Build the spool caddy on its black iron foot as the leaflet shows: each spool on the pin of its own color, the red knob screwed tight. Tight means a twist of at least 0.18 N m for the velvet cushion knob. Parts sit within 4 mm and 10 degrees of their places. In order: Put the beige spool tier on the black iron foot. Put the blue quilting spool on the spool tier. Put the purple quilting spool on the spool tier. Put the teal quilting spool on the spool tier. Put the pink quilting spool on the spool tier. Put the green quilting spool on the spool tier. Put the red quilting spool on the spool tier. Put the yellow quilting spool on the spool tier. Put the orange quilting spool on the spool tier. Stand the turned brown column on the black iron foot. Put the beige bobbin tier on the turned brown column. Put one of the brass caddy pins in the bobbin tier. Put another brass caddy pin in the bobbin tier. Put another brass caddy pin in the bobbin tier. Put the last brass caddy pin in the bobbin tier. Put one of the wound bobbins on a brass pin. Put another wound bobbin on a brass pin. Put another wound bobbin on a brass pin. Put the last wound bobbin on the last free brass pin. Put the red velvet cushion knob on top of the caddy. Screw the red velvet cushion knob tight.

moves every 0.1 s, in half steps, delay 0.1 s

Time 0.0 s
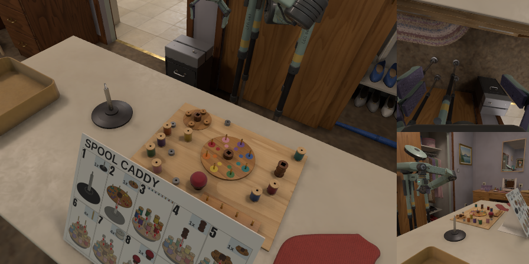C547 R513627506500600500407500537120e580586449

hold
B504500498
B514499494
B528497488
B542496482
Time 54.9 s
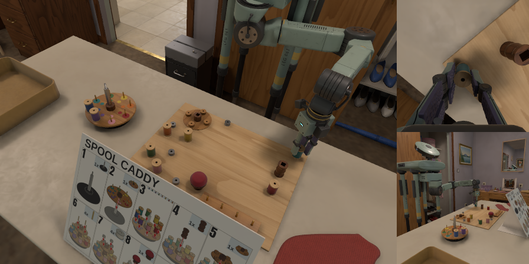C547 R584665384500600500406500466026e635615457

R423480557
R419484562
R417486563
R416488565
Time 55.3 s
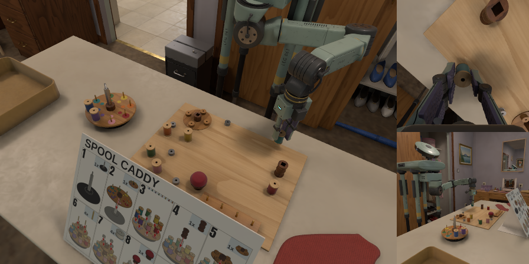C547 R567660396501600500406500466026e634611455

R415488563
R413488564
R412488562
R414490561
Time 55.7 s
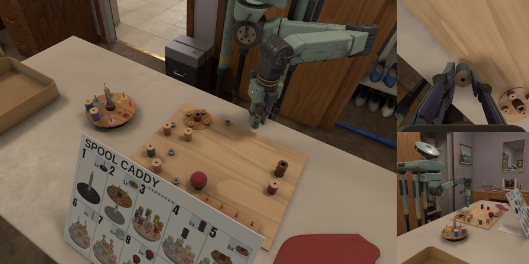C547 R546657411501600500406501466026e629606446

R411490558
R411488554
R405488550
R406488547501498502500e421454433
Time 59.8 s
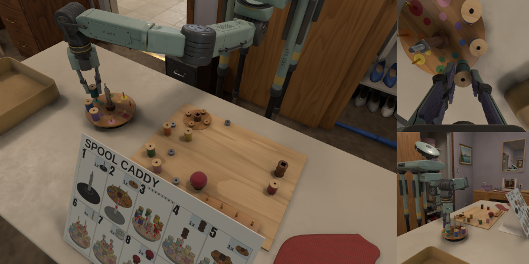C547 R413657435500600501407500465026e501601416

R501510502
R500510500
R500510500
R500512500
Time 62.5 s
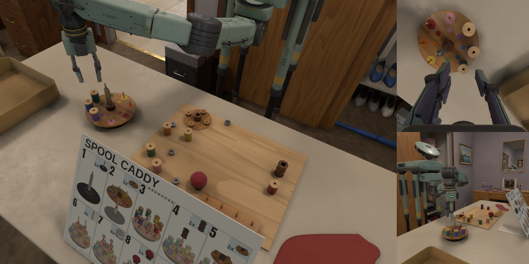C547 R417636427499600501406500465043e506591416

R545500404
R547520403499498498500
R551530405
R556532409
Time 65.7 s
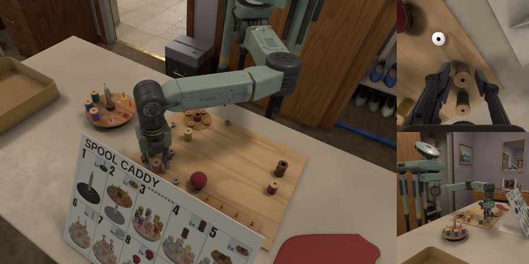C547 R475668365500600500407500463037e558609399

hold
hold
hold
hold
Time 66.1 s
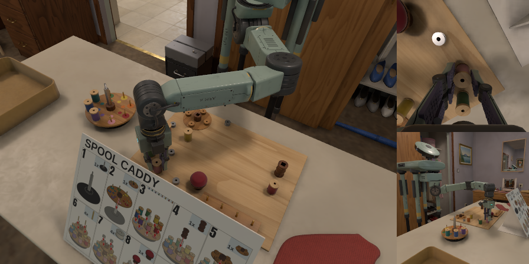C547 R475668365500600500407500463026e558609399

R500500500500500500492
hold
hold
hold
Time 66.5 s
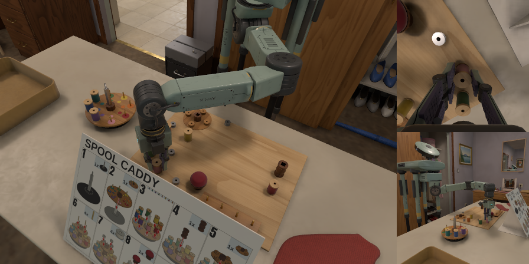C547 R475668365500600500407500463026e558609399

hold
R496480501
R486458505
R460446516
R434448527
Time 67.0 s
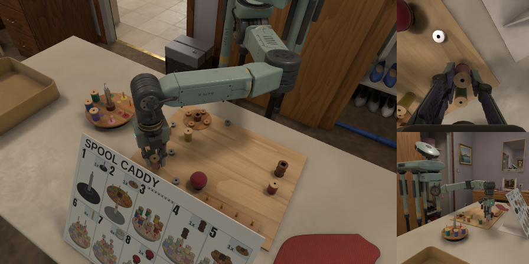C547 R471661366500600500407500463026e555606400

R415460536499502498500
R407474541
R406480554
R411482565
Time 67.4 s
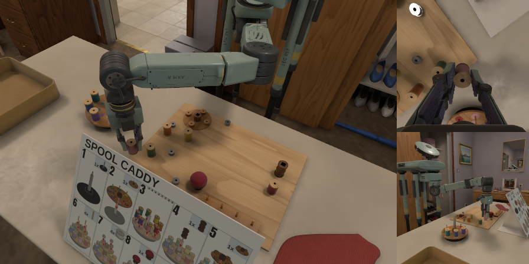C547 R451654376501600500407501464026e537602402

R427482574500502503500
R438482586
R449482595
R459486598
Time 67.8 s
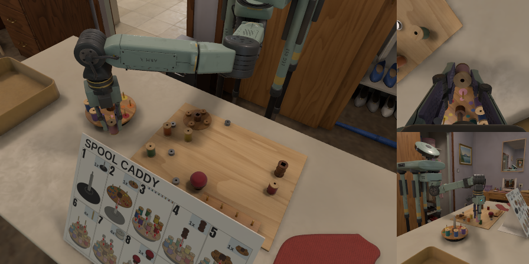C547 R437650393500600500406500465026e527600404

R469494588502502499500
R476504571
R485514545
R492520520
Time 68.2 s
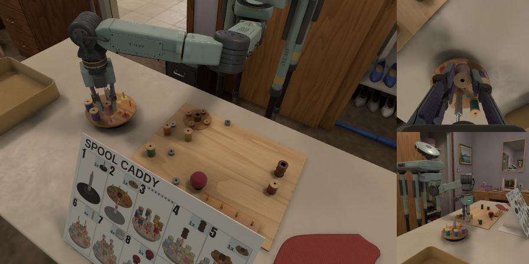C547 R432651409501600500406500466026e522599406

R497514507
hold
hold
hold
hold
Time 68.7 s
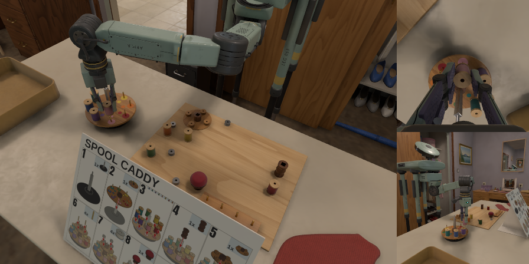C547 R432653410500600500406500465026e521600406

R499504498
R499506498
R500510500498500501500
R500510500
R500510500
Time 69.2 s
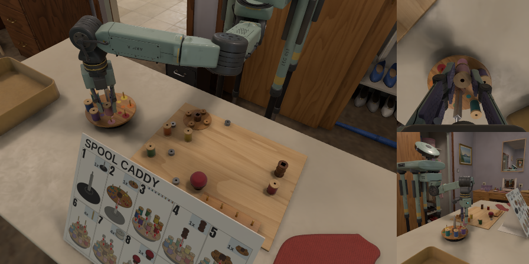C547 R431654409500600499406500465026e522601406

R500510500
R500510500
R500510500
R500510500
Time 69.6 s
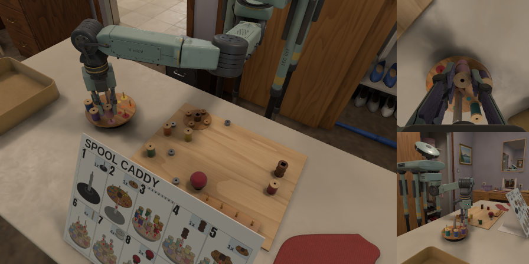C547 R431656409500600500406500465026e522602406

R500510500
R500512500
R500512500
R500510500
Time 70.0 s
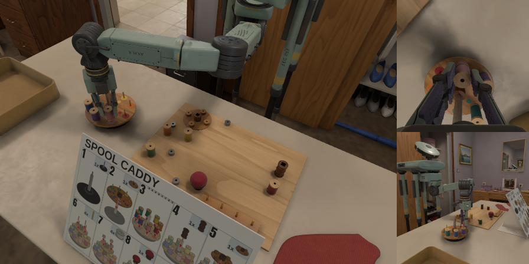C547 R431659409500600500406500465026e522603405

R502510499
R500510500
R500510500
R500510500
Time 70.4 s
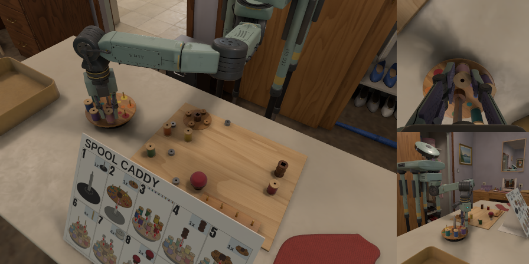C547 R431661409500600500406500465026e522604405

R500508500
hold
hold
hold
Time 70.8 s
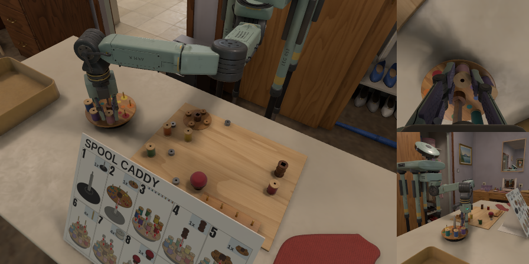C547 R431662409500600500406500465026e522604405

R500500500501500502510
hold
hold
hold
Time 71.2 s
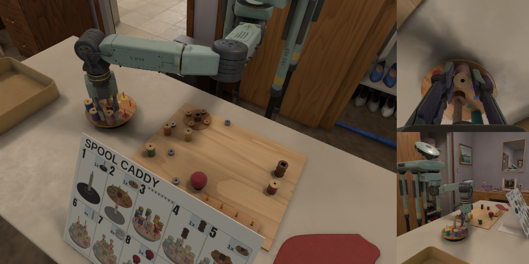C547 R431662409499600500406499465036e522605405

hold
hold
R502484499
R502464496500500500507
R508444480
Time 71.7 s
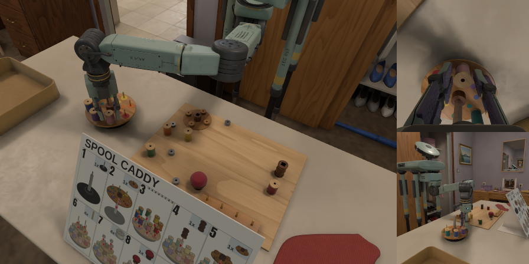C547 R432660409499600500406499465037e522603405

R515440462
R522458438499498498500
R532484421
R545504414500498500500
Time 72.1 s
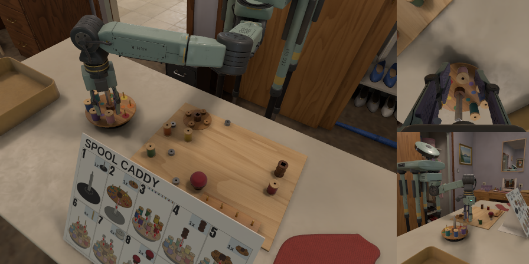C547 R435650399500600500406499465043e526599405

R555514422
R571518438500498500500
R582518454
R587516470
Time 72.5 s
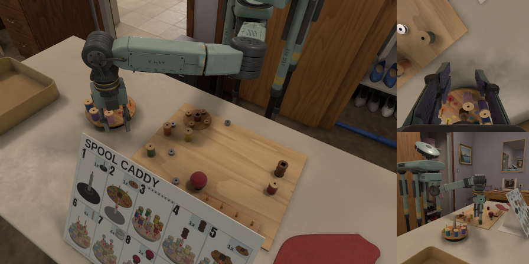C547 R449653384499600500407499464043e540601401

R587518480500498500500
R569522490
R554526493
R532526497
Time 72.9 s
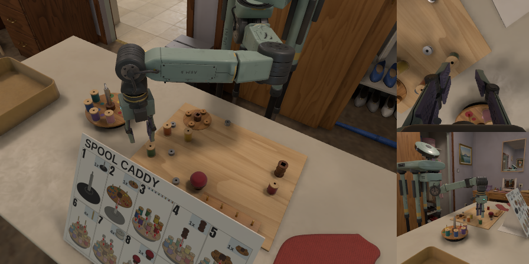C547 R465657381499600500407499463043e555603400

R513522498
R504512499
hold
hold
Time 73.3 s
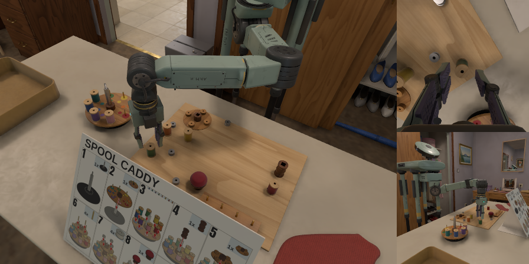C547 R469661380499600500407499463043e557605400

hold
R498514501
R498526501500500497500
R498528501
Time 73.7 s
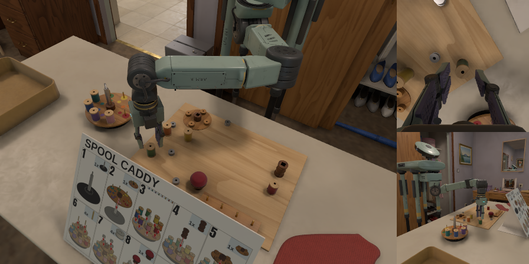C547 R469662380499600500407500463043e557606400

R498524501
R501520502
R500516500
R500510500
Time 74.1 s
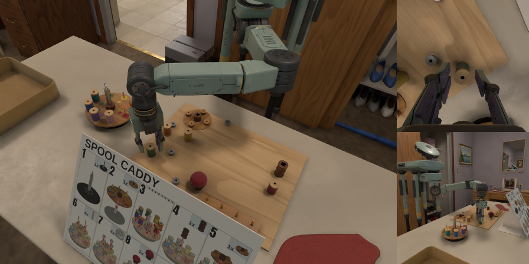C547 R468667381501600500407501463043e556608400

hold
hold
R500500500500500500477
hold
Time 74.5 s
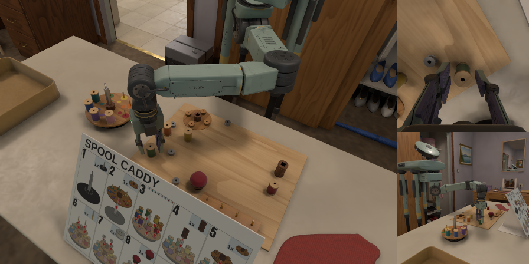C547 R468668381500600500407501463043e557608399

hold
hold
hold
hold
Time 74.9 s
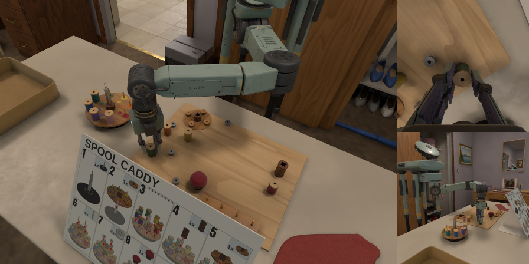C547 R468668381500600500407501463027e557608399

hold
R500498500500500500492
hold
hold
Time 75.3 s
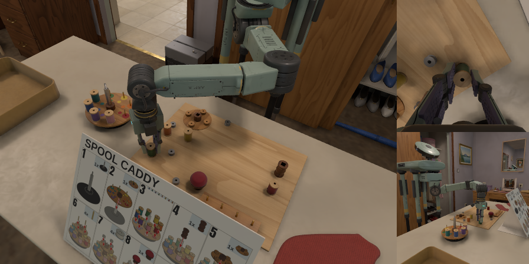C547 R468668381500600500407501463026e557608399

hold
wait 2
R497486510
R493470522
R486460549
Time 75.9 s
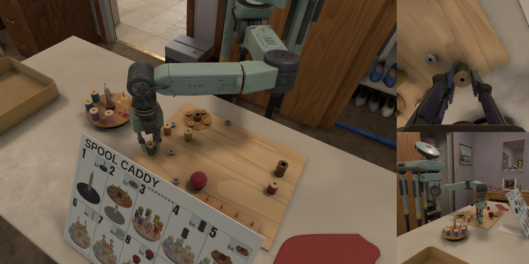C547 R468665383500600500407500463026e556606400

R479458574
R475462589
R473464593500498500500
R470468592
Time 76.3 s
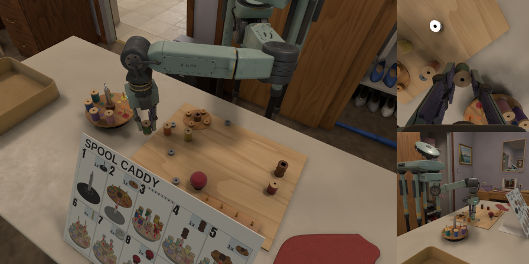C547 R462657401500600499407500462026e553600401

R464468591
R453468590
R446466583
R438468578
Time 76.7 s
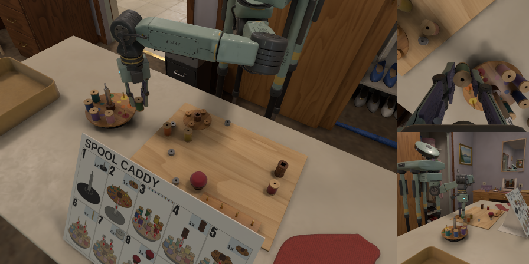C547 R453650419500600500407500462026e541595403

R430468571
R426470565501498502500
R420474559501498502500
R417488559
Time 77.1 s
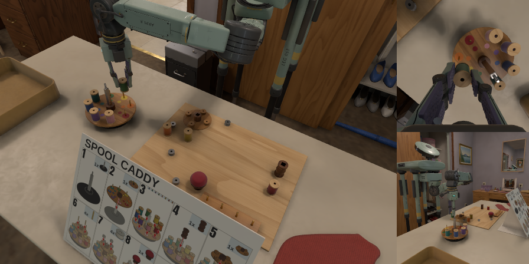C547 R437643434500600500408500461026e523591409

R422506555
R443530540
R465546523
R484544509
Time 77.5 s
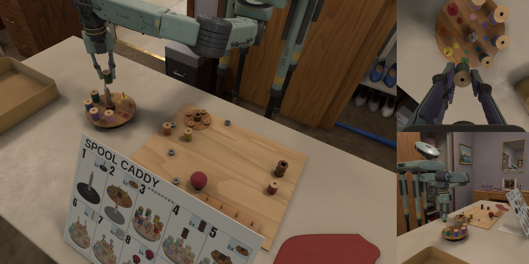C547 R424648443500600500408500461026e509594414

R497532502
R500518500500500500500
hold
hold
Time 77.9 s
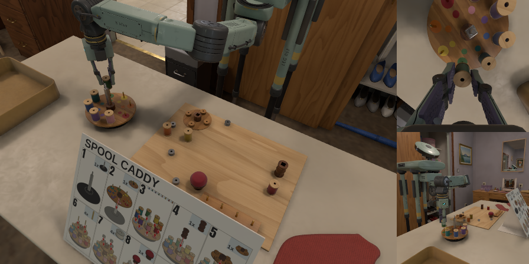C547 R423653443500600500408500461026e508596413

hold
R501500502
R501504502
R501506502
R500508500
R500510500
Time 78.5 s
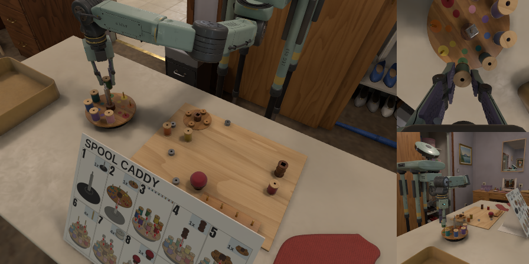C547 R423653444500600500408500461026e508596413

R500512500
R500510500
R500510500
R498510501
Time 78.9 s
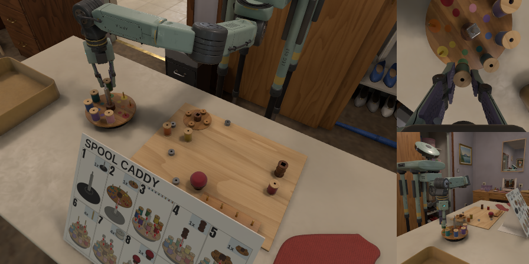C547 R423656443500600500408500461026e508597413

R498512501
R500512500
R500510500
R500510500
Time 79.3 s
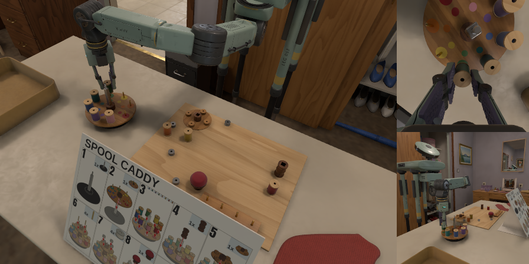C547 R423658443500600500408500461026e508599413

R501510502
R501510502
R500512500
R498512501
